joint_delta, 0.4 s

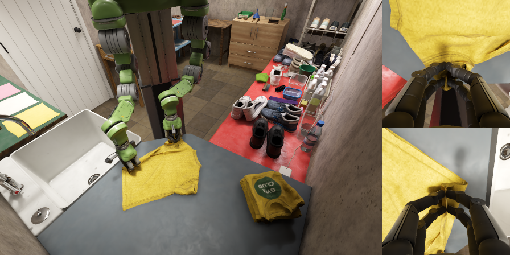R joints 15 -27 73 58 132 131 -91, 443 -297 891, 0 0 -100, -88 -47 0, 0, tips 19 -9 144, 18 6 143, -18 8 144, -18 -8 144. L joints -42 -30 79 53 45 -128 166, 359 -54 895, 1 0 -100, -21 -98 0, 0, tips 18 4 147, 18 -5 148, -18 -7 146, -18 8 146. Torso joints 758. Base. Camera 1034 -189 1621, -68 24 -69, 37 93 -5

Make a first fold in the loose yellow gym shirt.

R510475528512482528495500t500522488i500471482m500468480r500532480 Lt500472482i500540470m500537475r500463475 B500500500
